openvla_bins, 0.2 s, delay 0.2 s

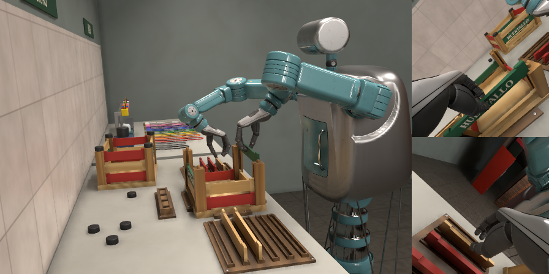R 57 71 1737, 15 97 21, 97 -19 14, 18, tips 16 31 124, 22 64 125, 4 63 125. L 143 35 1405, -2 98 18, 99 -1 16, 3, tips 16 -38 125, 21 -57 125, 4 -57 126. Base. Camera 1338, -5 -98 -19

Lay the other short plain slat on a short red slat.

129 140 130 128 128 128 38 128 131 128 128 126 128 128 125 128 130 156 133 128 128 128 0 128 128 128 128 128 128 128 128 128 128 128 128
